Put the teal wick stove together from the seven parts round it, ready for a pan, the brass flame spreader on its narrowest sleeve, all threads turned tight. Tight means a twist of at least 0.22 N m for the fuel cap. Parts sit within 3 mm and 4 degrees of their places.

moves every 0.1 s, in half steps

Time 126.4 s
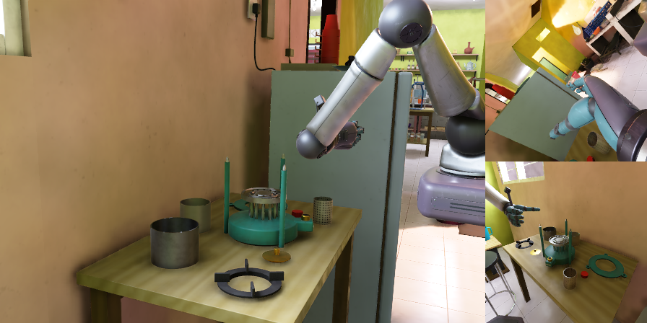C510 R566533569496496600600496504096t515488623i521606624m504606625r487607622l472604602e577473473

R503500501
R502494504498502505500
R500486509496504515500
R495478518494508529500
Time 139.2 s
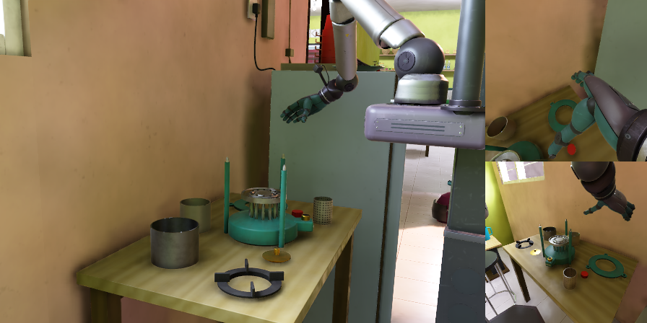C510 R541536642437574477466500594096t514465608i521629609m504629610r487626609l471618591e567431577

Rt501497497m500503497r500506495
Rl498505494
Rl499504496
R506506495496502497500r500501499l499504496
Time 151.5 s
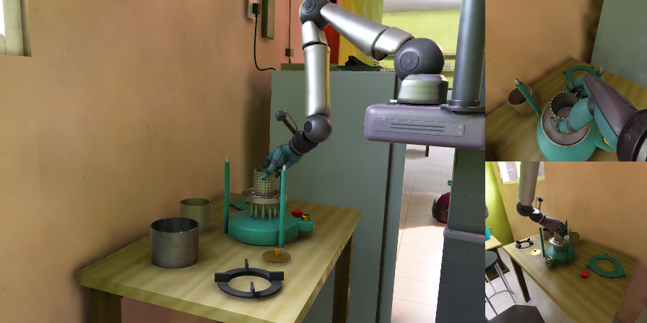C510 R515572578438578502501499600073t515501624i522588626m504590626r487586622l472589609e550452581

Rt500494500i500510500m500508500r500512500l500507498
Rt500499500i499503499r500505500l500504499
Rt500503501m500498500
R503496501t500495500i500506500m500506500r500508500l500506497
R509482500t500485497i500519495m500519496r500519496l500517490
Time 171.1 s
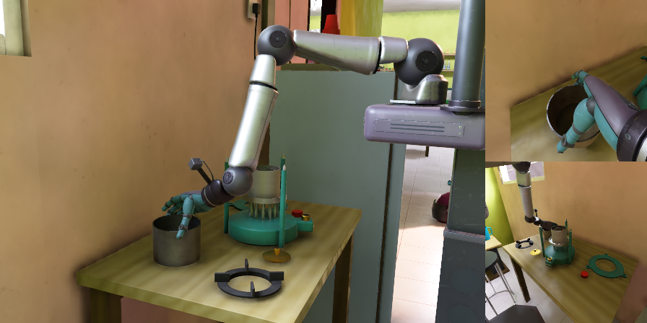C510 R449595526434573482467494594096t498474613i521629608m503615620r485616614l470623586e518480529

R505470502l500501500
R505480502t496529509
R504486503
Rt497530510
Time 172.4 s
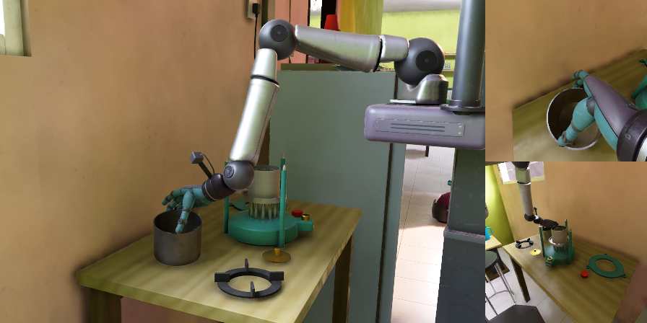C510 R449592526434573482467493594096t498482617i521629608m504608621r486610616l470623586e519477530

R504518498t503490493i500501499m500516490r500514491l500501499
R504516500t508488491r501515491
R503516501t513489491m500515491r501514492l500502498
R503514501t512492493m500509495r501508496
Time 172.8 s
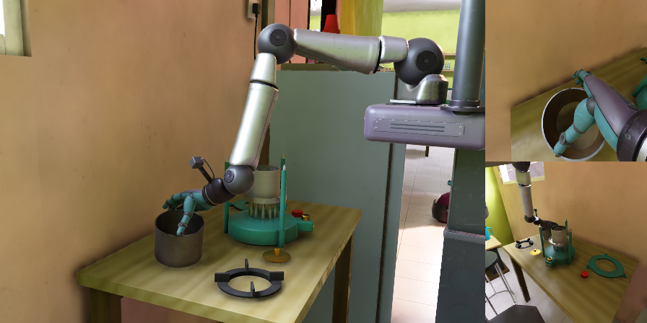C510 R450595526434573482467493594096t507468608i522630607m504624612r487626607l470624584e518480530

R503512501t513495495r501504498l500501499
R503510501t506497498r501502499
R503508501t502497499m500501499
R503508501
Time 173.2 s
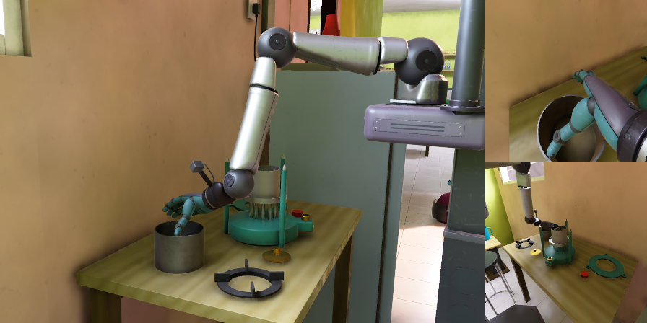C510 R450598526434573483467493594096t516465606i521630607m504630609r488630605l469625583e518482529

R503506501
Rt499500500
hold
hold
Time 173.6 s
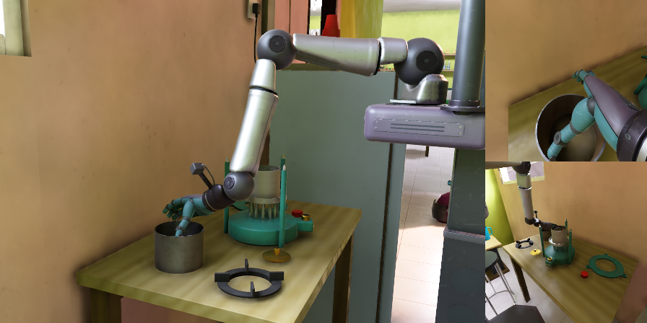C510 R450599526434573483467493594096t515464606i521630607m504630608r488631605l469625583e518483529

R503484501t500504504i500494505m500494505r500494505l502495506
R503470501t500512510i500488510m500488510r500488510l502490511
R503458501i500488509r500488510l502489511
R504458498t500509507i500489508m500490508r500492506l501495505
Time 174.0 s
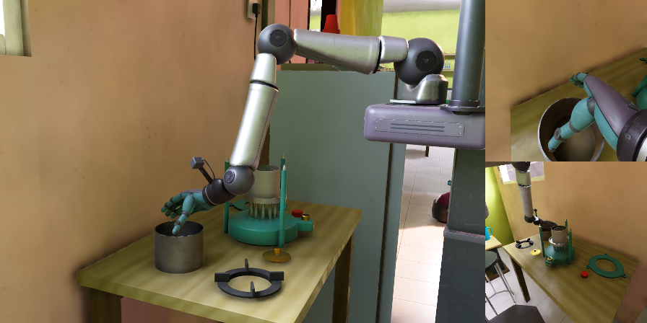C510 R450594526434573483467493594096t515474615i521618616m504619617r488619615l472615594e518479529

R505462496502498495500t500506504i500495504m500495504r500494504l500496504
R508468489504494489500t500504502i500497502m500496502
R513476481505492482500t500500501i500498501r500498501
R516484473506488475500t500510503i499489504m500493502
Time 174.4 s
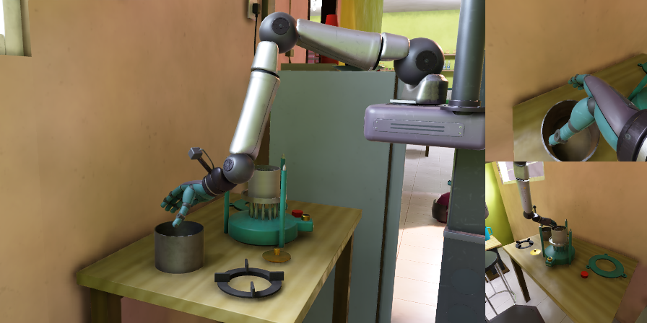C510 R451590524440578482464493593096t515479619i521614619m504614620r488615617l471612597e519473529

R519494469510486469500t500498499i500500501m500500501
R519500466510484464500t500504500i500499500m501500500
R519504466511486466500t500496498i500505498m500503499
R517506470509488472500
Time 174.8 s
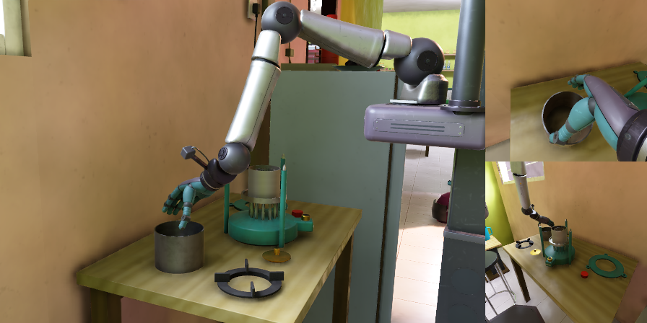C510 R455590518457589483455496589096t515481619i521612620m504614621r488615617l471612597e521467525

R513508481506490480500
R507508488504492485500t500499500
R506506495
R505504497502498495500
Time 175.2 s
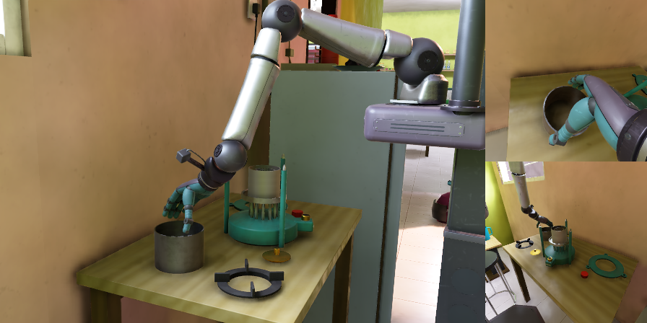C510 R456592516466592483451498587096t515480618i521614620m504614621r488615617l471612597e521466523

hold
R503498501
hold
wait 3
Ri503513494m500508499r497511495l493506494
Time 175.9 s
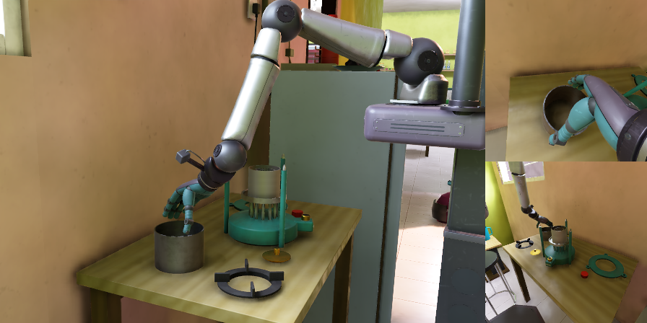C510 R456592516467593484451498587096t515480618i521614620m504614621r488615617l471612597e521466523

Ri504517490m500510498r497513494l493505496
Ri503514491m500509498r497512494l493506494
Ri501507494m500508498r499508495l496507492
Ri501507494m500507499r499507496l498504495
